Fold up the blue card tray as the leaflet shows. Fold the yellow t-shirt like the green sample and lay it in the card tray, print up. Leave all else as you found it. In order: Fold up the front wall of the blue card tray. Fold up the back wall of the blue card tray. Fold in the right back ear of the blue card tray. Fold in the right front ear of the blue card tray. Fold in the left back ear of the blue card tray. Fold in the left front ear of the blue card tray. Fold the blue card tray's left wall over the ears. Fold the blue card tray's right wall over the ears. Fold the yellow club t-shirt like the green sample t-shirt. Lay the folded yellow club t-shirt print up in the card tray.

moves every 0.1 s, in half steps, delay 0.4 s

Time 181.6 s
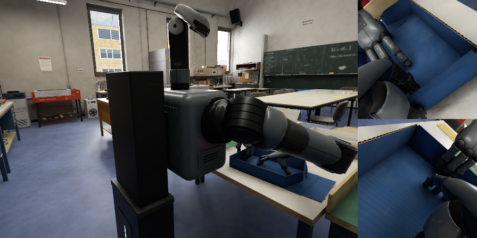C512 R621626473501600501435500576096t517463606i532630606m506631607r480630604e607560377 L589618507489599512437484576008t516465622i525441622m506441622r486441619e494552523

Lt500501500r500499500
Lt501504501i500498501m500498501r500498501
Li500497502m500498502r500497501
Rm500496504 Lt501504502i500497502m500497502r500497501
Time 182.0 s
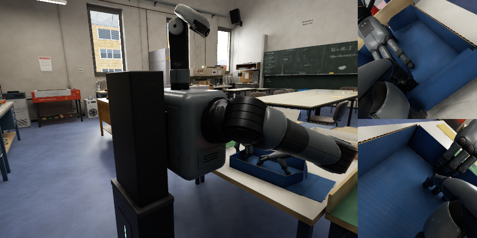C512 R621626473501600501435500576096t517463606i532630606m506631607r480630604e607560377 L589618508496600505436493576014t516468622i525438623m506437622r486437619e490554523

Lt500503501i500498501
Rt501503503 Li500499500r500498501
Li500499500
Rt500503503m500496503 L502502500m500499500
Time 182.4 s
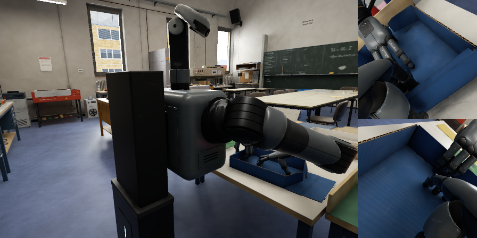C512 R621626473501600501435500576096t517463606i532630606m506631607r480630604e607560377 L589618508495600505436493576021t517472623i525434624m506434624r486434620e490554523

R502520496 Li500499500
hold
Rm500496502
hold
R502510498
R502496498
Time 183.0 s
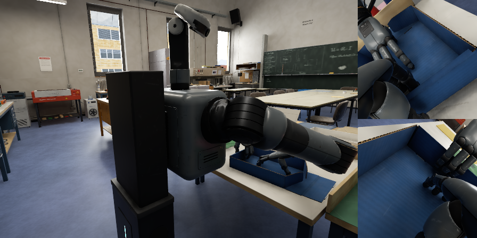C512 R621626473500600501435499576096t517463606i532630606m506631608r480630604e607560377 L588618507495600505436493576025t517474623i525433625m506432624r486432621e490554523

R502482498
R500470498t500502501 L502500500
R500454498t500499499m500502499
R500438498t500498498m500503498
R500428500t500498498m500503498 L496502502
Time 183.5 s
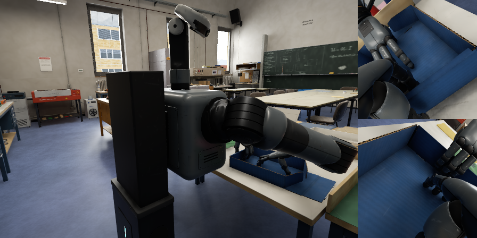C512 R621626473500600500435500576096t517463607i532630606m506631607r480630604e608559377 L589618508495600505436493576025t517474623i525432625m506432624r486432621e490554523

R502426500e513464491 L491502511498500498500
R509440491500506500500 L482500520496500496500e481492506
R526466475500518500500 L475500529496500496500
R538486464500526500500 L473500531498500496500
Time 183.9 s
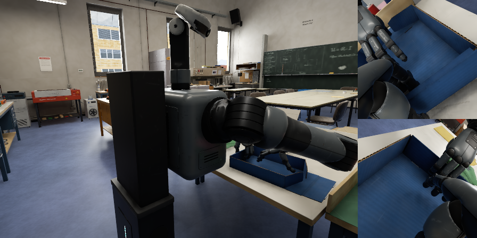C512 R621616473500600500436500577096t517465608i532630606m506629609r480630604e609556375 L589618508495600505436493576025t517474623i525432625m506432624r486432621e490554523

R544494459498528500500 L473500531498500496500
R542492459500528500500 L473500531496500498500
R540494460500528500500 L471500533496500498500
R542492461500528500500 L475500529
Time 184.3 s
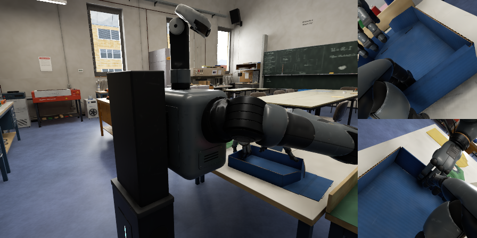C512 R624604471500600500441500580096t517464607i532630606m506631608r480630604e611550370 L586618511497600503436496577025t517474623i525432625m506432624r486432621e487553524

R542492461500528500500 L480500522498500498500
R538498462500528500500 L489494513
R532510462498526500500 L496486504
R528518461498524500500 L502478498
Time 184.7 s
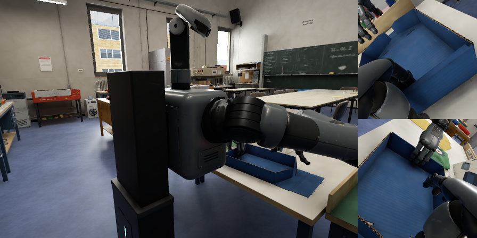C512 R633602462500600500459500591096t517464607i532630606m506631608r480630604e611548359 L580618518499600500436499577025t517474623i525432625m506432624r486432621e481552525

R526520461500522500500e492492465 L504476496
R526520463500522500500 L502468498
R526520463500522500500 L502458498
R521516470500518500500 L502450498
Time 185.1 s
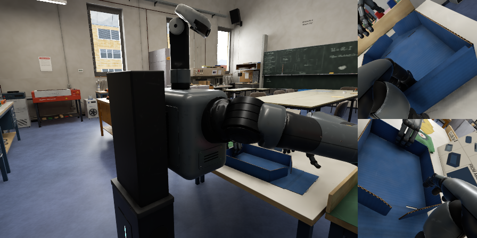C512 R641602453500600500478500598096t517464607i532630606m506631608r480630604e610546351 L577617521500600499436501577025t517474623i525432625m506432624r486432621e479551525

L502448498
R502500498 L509456489
L525472471e520488502
L536482458
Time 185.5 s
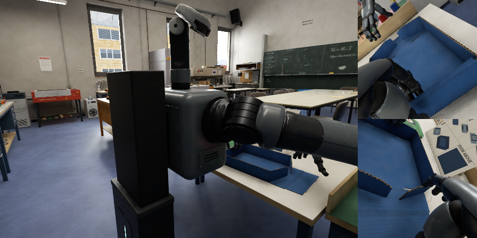C512 R647606445500600500495500600096t517464607i532630606m506631608r480630604e609545344 L578610521500600499436501577025t517474623i525432625m506432624r486432621e478549526

L541486453
L541492451
L539500452
R500500500 L539506452
